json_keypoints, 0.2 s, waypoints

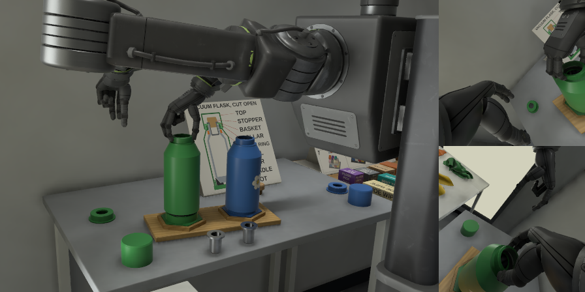R 468 134 243, 0 0 -100, 39 92 0, 43, tips 13 11 104, 19 66 105, 5 66 105, -8 36 47, -19 35 43. L 482 292 302, 0 0 -100, -97 26 0, 66, tips 13 0 105, 20 -79 106, 5 -79 106, -8 -34 55, -18 -32 49. Base. Camera -402 738 501, 74 -62 -26, -63 -77 3
{"right": {"points": [468.8, 133.8, 362.6, 456.0, 104.9, 242.7, 480.6, 162.4, 242.5], "thumb": [13.2, 11.1, 104.5], "index": [19.5, 66.3, 105.3], "middle": [5.1, 66.2, 105.4], "ring": [-8.2, 36.2, 47.2], "little": [-18.7, 35.2, 42.5]}, "left": {"points": [481.4, 291.9, 421.5, 440.3, 302.7, 301.4, 523.4, 280.7, 301.7], "thumb": [12.7, -0.1, 104.7], "index": [19.6, -78.7, 105.6], "middle": [5.1, -78.7, 105.5], "ring": [-8.0, -34.3, 55.0], "little": [-18.2, -32.4, 49.5]}, "base": [0.0, 0.0, 0.000]}

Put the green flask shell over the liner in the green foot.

{"right": {"points": [467.0, 135.0, 346.6, 457.2, 112.6, 226.6, 476.3, 157.2, 226.6], "thumb": [14.7, 42.1, 96.1], "index": [17.9, 48.5, 101.4], "middle": [5.3, 50.5, 100.4], "ring": [-8.3, 35.5, 47.1], "little": [-18.5, 35.2, 42.4]}, "left": {"points": [481.8, 291.7, 421.1, 440.4, 302.7, 301.0, 523.9, 280.6, 301.3], "thumb": [12.7, -0.3, 104.7], "index": [19.8, -79.6, 105.5], "middle": [5.0, -79.6, 105.5], "ring": [-8.0, -34.5, 55.0], "little": [-18.0, -32.4, 49.4]}, "base": [-0.1, 0.1, 0.001]}
